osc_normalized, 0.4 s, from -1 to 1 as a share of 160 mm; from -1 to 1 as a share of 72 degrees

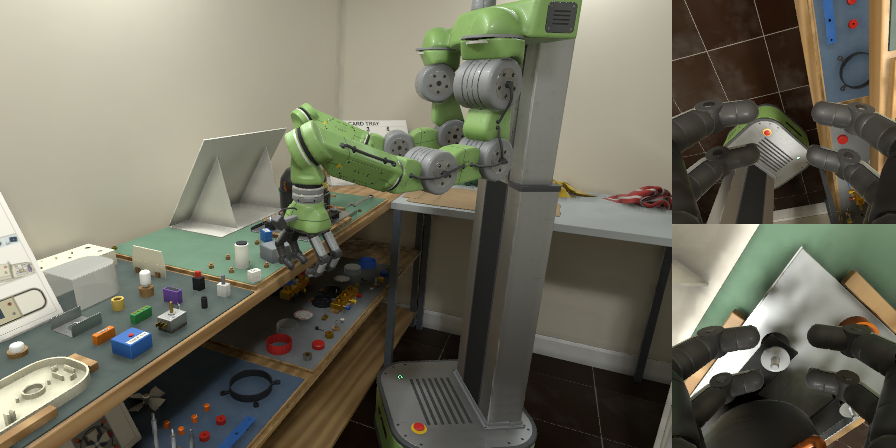R 481 -236 886, 0 0 -100, -99 -17 0, 31, tips 18 -23 130, 18 24 130, -18 24 130, -18 -24 130. L 496 390 883, 1 -2 -100, 71 -71 3, 35, tips 18 26 131, 18 -25 131, -18 -26 131, -18 25 130. Base. Camera 525 1252 1248, -10 -95 -29, -100 9 2

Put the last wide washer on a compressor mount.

[-0.070, -0.447, 0.143, -0.001, -0.001, -0.325, 0.49, 0.000, -0.007, 0.006, 0.000, 0.008, 0.007, 0.000, 0.008, 0.007, 0.000, -0.008, 0.007, -0.002, 0.000, 0.001, 0.000, 0.000, 0.000, 0.44, 0.000, 0.000, 0.000, 0.000, 0.000, 0.000, 0.000, 0.000, 0.000, 0.000, 0.000, 0.000, 0.000, 0.000, 0.000]
